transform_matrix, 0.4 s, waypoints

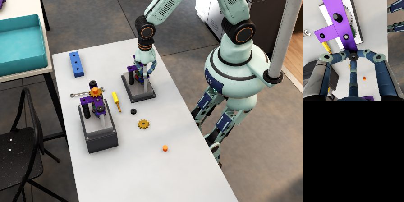R 401 -92 155, 0 0 -100, -51 86 0, 22, tips 0 -19 146, 17 9 146, -16 9 146. Base. Camera 899 843 1147, -33 -58 -75, -87 49 1
matrix: -0.860 -0.510 0.001 0.401 -0.510 0.860 0.001 -0.092 -0.001 0.000 -1.000 0.155; gripper: 0.022; thumb: 0.000 -0.019 0.146; index: 0.017 0.009 0.146; middle: -0.016 0.009 0.146
base: 0.000 0.000 0.000

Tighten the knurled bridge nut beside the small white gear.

matrix: -0.955 0.297 0.002 0.401 0.297 0.955 0.000 -0.092 -0.002 0.000 -1.000 0.155; gripper: 0.008; thumb: 0.000 -0.006 0.140; index: -0.001 0.000 0.136; middle: 0.002 -0.002 0.136
